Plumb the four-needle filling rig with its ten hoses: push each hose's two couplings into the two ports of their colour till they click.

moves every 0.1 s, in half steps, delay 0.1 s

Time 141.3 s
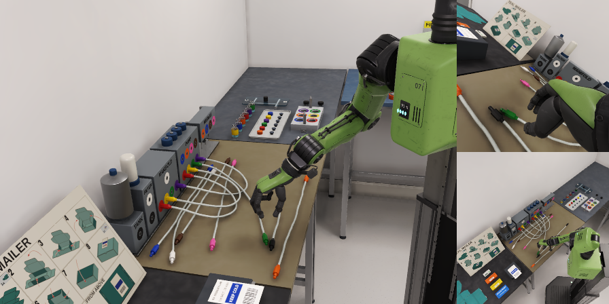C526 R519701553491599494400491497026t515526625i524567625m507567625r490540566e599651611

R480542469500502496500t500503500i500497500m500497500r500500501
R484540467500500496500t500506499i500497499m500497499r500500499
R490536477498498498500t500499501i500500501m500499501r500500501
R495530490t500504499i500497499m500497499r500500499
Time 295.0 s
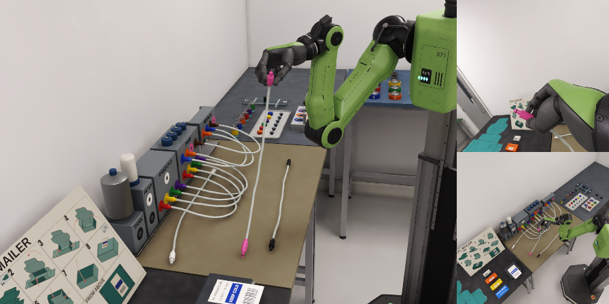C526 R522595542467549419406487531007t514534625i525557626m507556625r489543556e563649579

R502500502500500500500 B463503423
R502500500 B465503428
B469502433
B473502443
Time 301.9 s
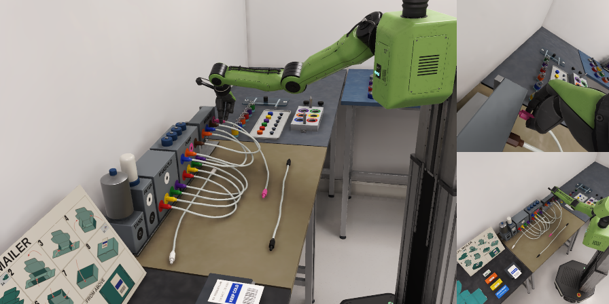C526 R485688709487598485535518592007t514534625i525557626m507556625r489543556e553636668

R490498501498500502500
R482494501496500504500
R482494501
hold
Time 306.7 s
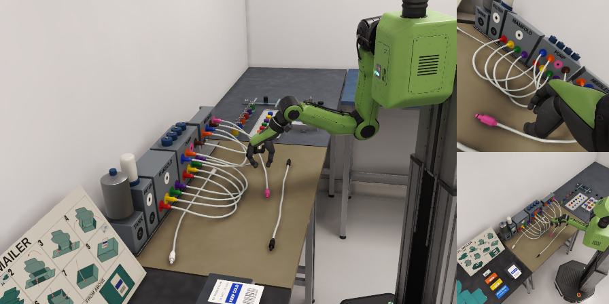C526 R520699625501600497401501515027t515526624i524567625m506567625r490541566e611674643

R522506469499484508500
hold
hold
R498500498
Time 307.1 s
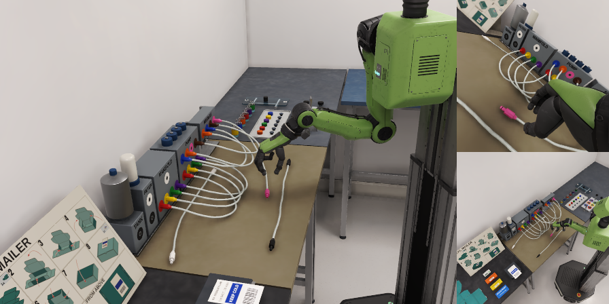C526 R525701618494600497400494501027t515526624i524567625m506567625r490541566e621675637

hold
hold
R493522483496498500500t500502500i500499500m500498500
R484544469494496500500t500509498i499496499m500495498r500500499
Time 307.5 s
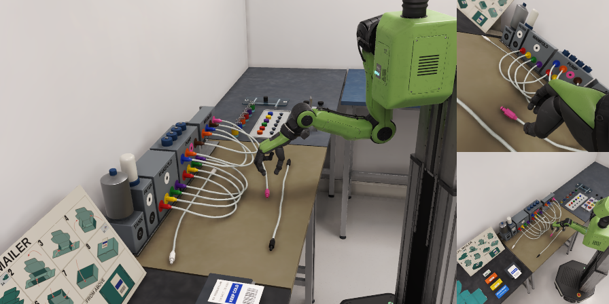C526 R525701617494600496400494501027t515526624i524567625m506567625r490541566e621675637

R482552467494496500500t500503499i500498499m500498499r500499500
R486546471496496500500t499498500i500501500m500501500r500500501
R493542483r500500501
R496534494i500501501m500502501
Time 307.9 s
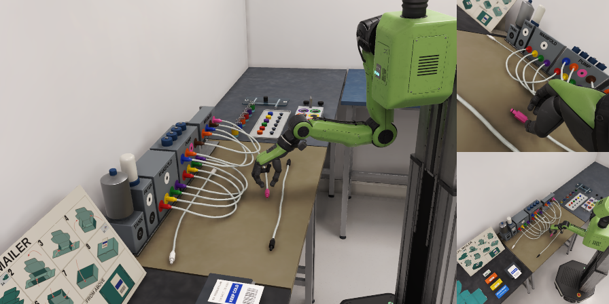C526 R522711611495600493400495499020t515530623i523565625m506565624r490540566e620675630

R500520498t500499501
hold
hold
R500504500t501503500i500495500m500496500
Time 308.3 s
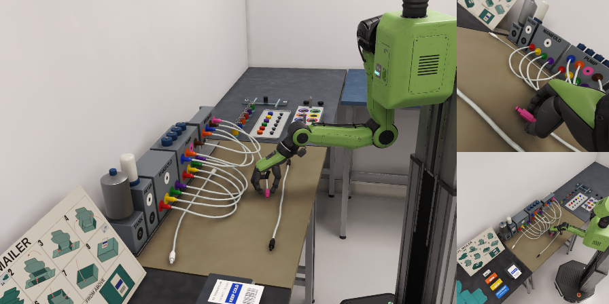C526 R522715610495600492400495498024t514528624i523566626m506566625r490540566e620675629

Rt501505500m500495500
Ri500494500m500495500
Rt501505500i500494500m500495500
Rt500505500i500494500m500495500
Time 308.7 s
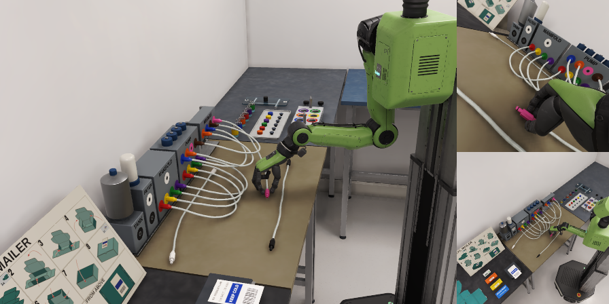C526 R522715610495600492400495498015t515531624i524561626m506561625r490540566e620675629

Rt501500500i500499500m500495500
Rm500495500
Rt500500499i500500499m500494499
Rt501506499i500495499m500498499
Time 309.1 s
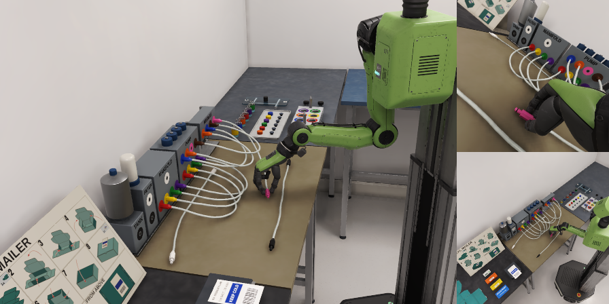C526 R521715610495600492400495498012t515530625i524559626m506555626r490540566e620675629

Rt501515496i499492497m499496497r500500498
Rt502522493i498490497m499494496r500500497
Rt502523492i498490496m499492495r500500497
Ri498489496r500500497
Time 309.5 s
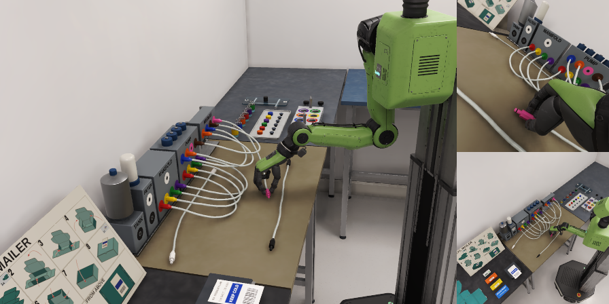C526 R522715610495600492400495498008t515533624i524557625m506555625r490540564e620675629

Rr500500497
Rm500491496r500500497
Rr500500497
hold
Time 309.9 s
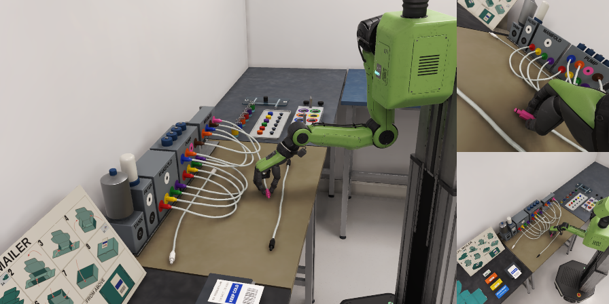C526 R522715610495600492400495498008t515533624i525557625m506555625r490540560e620675629

R500498502500502498500i497489496r500501497
R495470508498506498500
R491436517496512496500
R487424537493526489500r500501499
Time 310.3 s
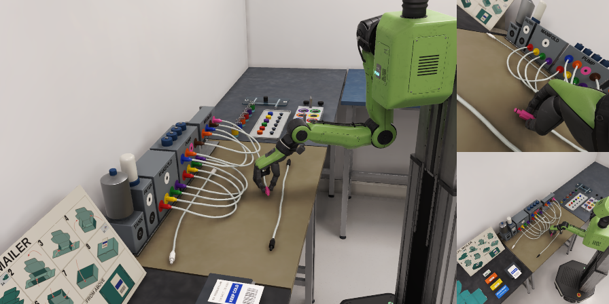C526 R521711611496600491400496501008t515533624i524557626m507555625r490541557e619675630

R486434553491542483500
R484450563489550483500
R483464567491554485500
R483472569493554489500
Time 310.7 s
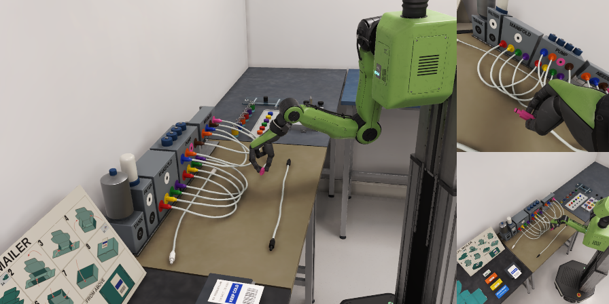C526 R518698622503599484405508531008t515533624i524557626m507555625r490542556e609675638

R481474571495554492500
R479478571496554496500
R479480573496556498500
R479480575498556500500
